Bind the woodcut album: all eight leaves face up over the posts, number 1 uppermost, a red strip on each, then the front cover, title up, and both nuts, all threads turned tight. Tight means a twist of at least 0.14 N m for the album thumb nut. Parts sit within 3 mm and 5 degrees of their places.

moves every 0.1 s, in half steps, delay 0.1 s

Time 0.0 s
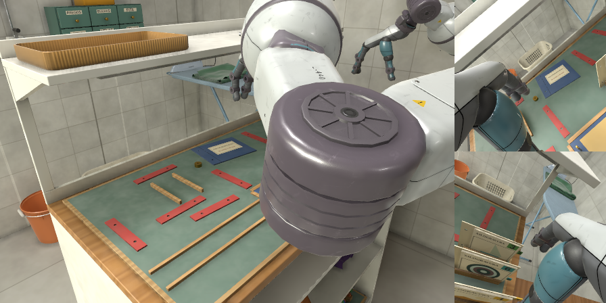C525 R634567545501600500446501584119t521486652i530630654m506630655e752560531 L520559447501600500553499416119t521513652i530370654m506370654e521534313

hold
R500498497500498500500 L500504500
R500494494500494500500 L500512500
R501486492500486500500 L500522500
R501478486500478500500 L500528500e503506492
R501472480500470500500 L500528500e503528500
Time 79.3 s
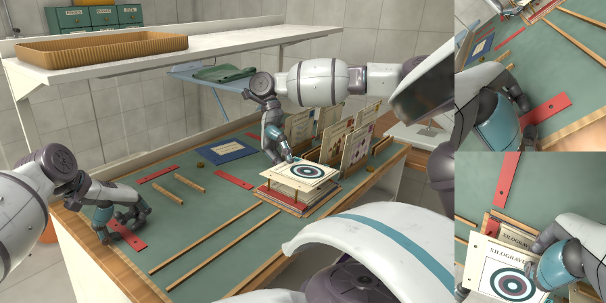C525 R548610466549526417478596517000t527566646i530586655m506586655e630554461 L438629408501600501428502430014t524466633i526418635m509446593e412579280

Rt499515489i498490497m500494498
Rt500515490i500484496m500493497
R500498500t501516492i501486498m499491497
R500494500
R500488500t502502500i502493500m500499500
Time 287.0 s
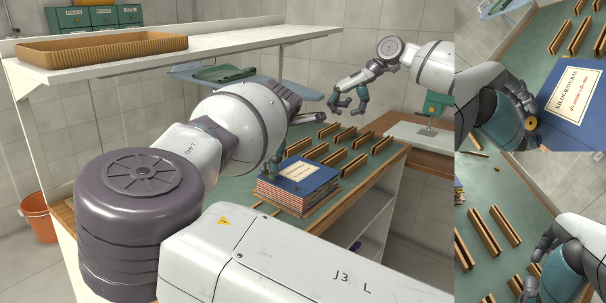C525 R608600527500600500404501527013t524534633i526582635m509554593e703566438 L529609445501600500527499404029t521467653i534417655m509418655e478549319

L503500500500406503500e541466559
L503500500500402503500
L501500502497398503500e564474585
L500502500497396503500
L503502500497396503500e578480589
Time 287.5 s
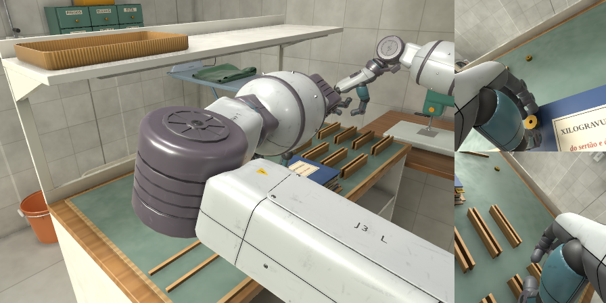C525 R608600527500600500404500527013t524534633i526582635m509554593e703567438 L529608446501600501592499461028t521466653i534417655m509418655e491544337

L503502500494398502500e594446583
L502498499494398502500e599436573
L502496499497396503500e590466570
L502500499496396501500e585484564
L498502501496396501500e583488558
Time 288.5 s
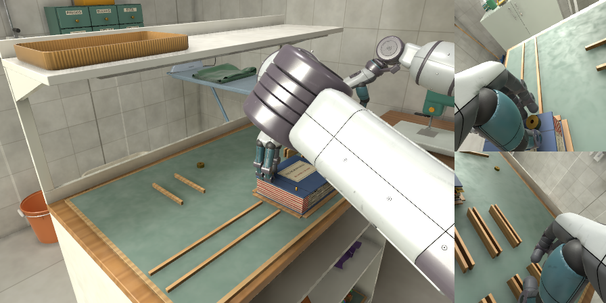C525 R608600527500600500404500527013t524534633i526582635m509554593e703567438 L529608445500600500549500587028t521466653i534417655m509418655e523534362

L500500500500506500500t500499500i500501500m500501500
L498500501500514500500t500496500i500505500m500505500
L500500500500524500500t500495500i500506500
L499500498500536500500t500495500i500506500m500505500
L502498499500562500500t500495500i500506500m500506500e482466473
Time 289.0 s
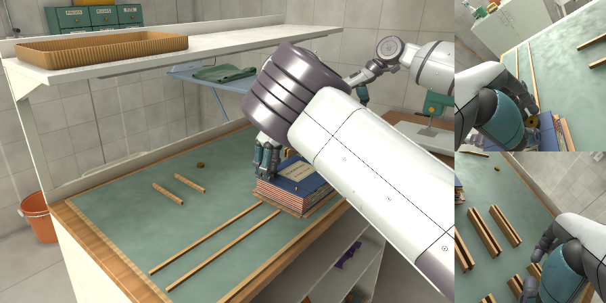C525 R608600527500600500404500527013t524534633i526582635m509554593e703567438 L529608446500600499563500577020t521463653i534423655m509423655e522532360

L502498499500588500500t500498499i500502499m500501499
L502498499500600500500t500492498i499504498m500503498e456454443
L500500497502602499500t501487496i498506497m500504497e432480435
L500498500503602500500t501485496i498508498m500506498
L500498500503602500500i499510498
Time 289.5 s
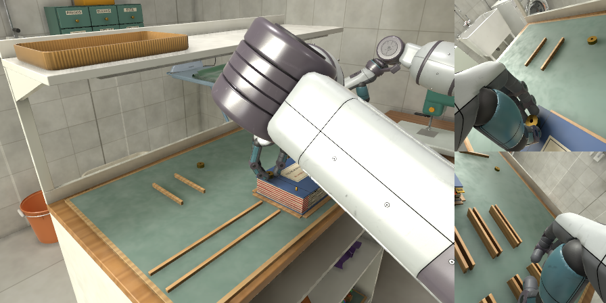C525 R608600527500600500404500527013t524534633i526582635m509554593e703567438 L529609445500600498599500511014t522460653i534424654m509426653e513525350

L500498500502604499500t501486496
L500498500503604497500e421506412
L500498500503602497500i498508497
L500498500503600497500e429528419
L500498500503596497500
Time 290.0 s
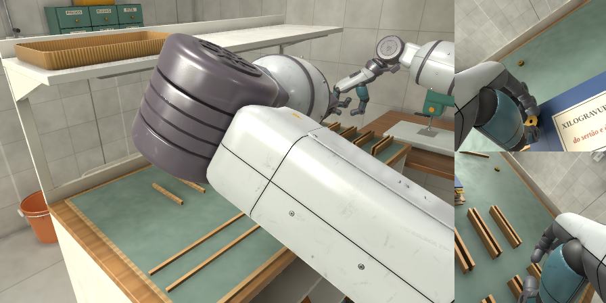C525 R608600527500600500404500527013t524534633i526582635m509554593e703567438 L528609445499600499561500421014t521459653i534425655m509426654e490527326

L501498502503590497500e447540440
L500498503502580499500
L500498503502572499500
L500498503500568497500
L500498503500566497500
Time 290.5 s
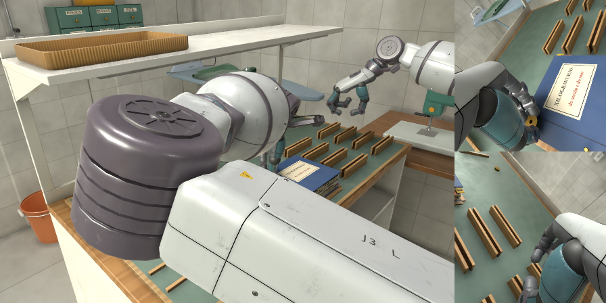C525 R608600527500600500404500527013t524534633i526582635m509554593e703567438 L528609445498600500499500400014t520460653i534425654m509426654e481536316

L500498503500564497500e480580504
L500498503500564497500
L498500504499568498500
L500500503500574500500
L500500503499574498500e518550548
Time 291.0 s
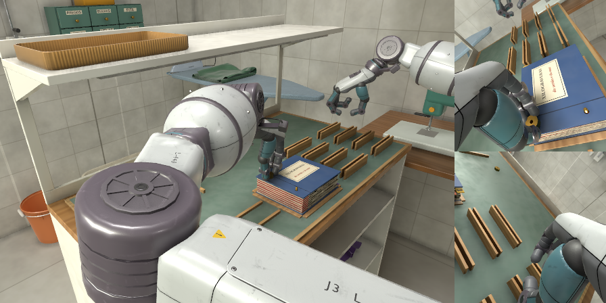C525 R608600527500600500404500527013t524534633i526582635m509554593e703567438 L528609446499600500441500419014t522460653i534425654m509427654e477554318

L501500502499552498500
L501500502499524498500
hold
hold
L501500502497494500500t501487496i499507498m500503498
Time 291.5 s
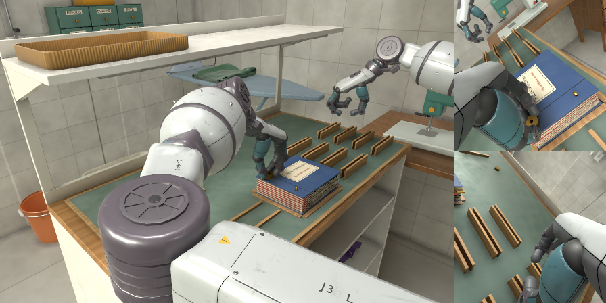C525 R608600527500600500404500527013t524534633i526582635m509554593e703566438 L528609446500600501419501441014t522460653i534425654m509427654e479562324

L503500500498488501500t500495498i500503499m500501499
L503500500498478501500t500501500i500499500m500499500
L503500500499466498500
L502498499499450498500t501500500i499498500m500499500e488466468
L502500499500436500500t501500500m500499500
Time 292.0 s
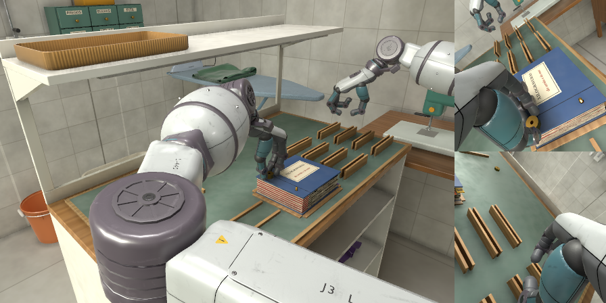C525 R608600527500600500404500527013t524534633i526582635m509554593e703566438 L529609446500600500433500426017t521463653i534424655m509426654e478559321

L503498497500430500500t501501500i500497500m500497500e496434469
L503500497500430500500t501504500i500495500m500493500
L502498499500432500500t501504500m500493501
L502502499500432500500t500503500e509464498
L502500499501426502500t499501500e505504512
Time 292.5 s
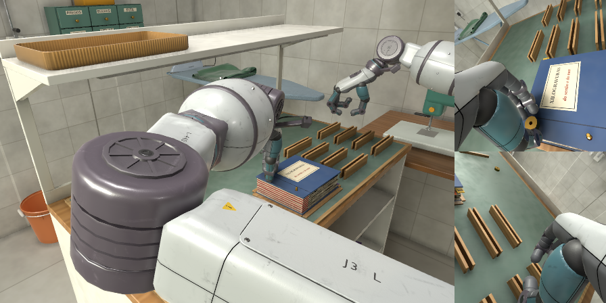C525 R608600527500600500404500527013t524534633i526582635m509554593e703566438 L529608446500600499488499401028t522467653i534419655m509419654e478545315

L499502498501422502500t499499500e507530529
L498500501500416500500
L500502500498408501500
L503500500497402503500e552466572
L503500500497398503500
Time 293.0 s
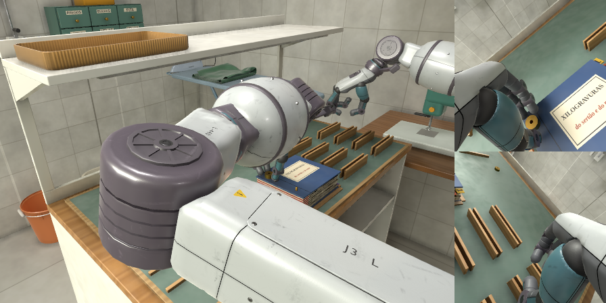C525 R608600527500600500404501527013t524534633i526582635m509554593e703566438 L529609445501600500560499420028t521466653i534418655m509418655e482545323

L503500500497396503500e568480587
L501502502497396503500
L500502500497398503500e582474585
L502504499495398504500e595450579
L502496499495396504500e592462571
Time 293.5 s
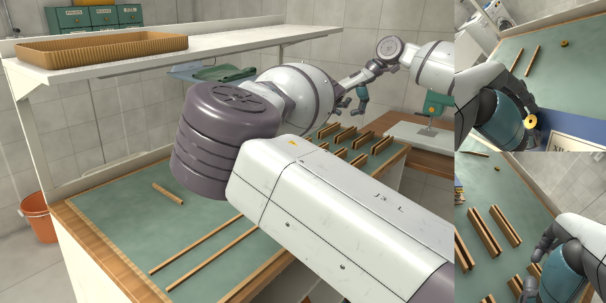C525 R608600527501600500404501527013t524534633i526582635m509554593e703567438 L529609446501600501600499510028t521466653i534418655m509418655e503537347

L502498499496396501500e590476570
L499500498496396501500e584484559
L498498501496396501500e577494552
L500498500496416501500e560502541
L500498500497454500500
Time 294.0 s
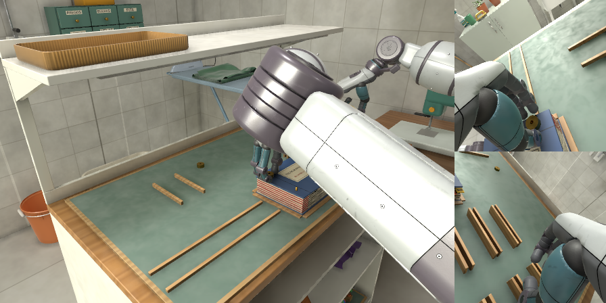C525 R608600527500600500404500527013t524534633i526582635m509554593e703567438 L529609446500600500554500584028t521466653i534418655m509418655e522534361

L502498499498486501500
hold
hold
L500500500500506500500t500496500i500503500m500503500
L498500501500514500500t500495500i500506500m500505500
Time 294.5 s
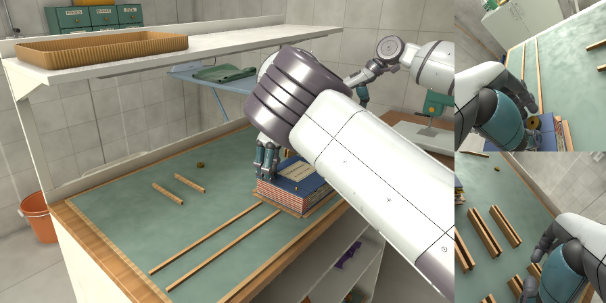C525 R608600527500600500404500527013t524534633i526582635m509554593e703567438 L529608445500600499550501586027t521466653i534418655m509418655e523534362

L500500500500524500500t500495500i500505500m500505500
L500500500500536500500t500498500i500505500m500505500
L502500499500564500500t500501500i500505500m500505500e482462470
L502500499502588499500t500496499i500502499m500501499
L502498499502600499500t501490497i499503498m500502498e456452443
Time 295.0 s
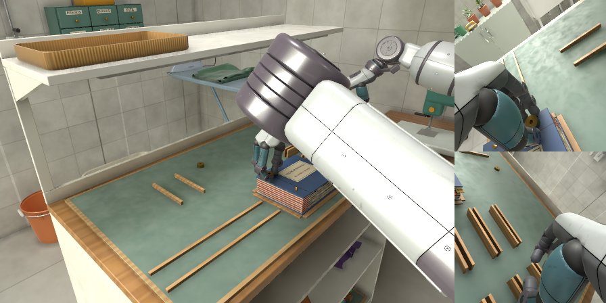C525 R608600527500600500404500527013t524534633i526582635m509554593e703567438 L529609446500600499579501562017t521463654i534424655m509425655e521530358

L502498499502602499500t501484495i499506497m500504497e436478439
L502496499501602502500t501484495i499508497m499506497e421498431
L499496498503602500500t501486496
L500496500503602497500i498509498e423498418
L500496500503602497500i498508498
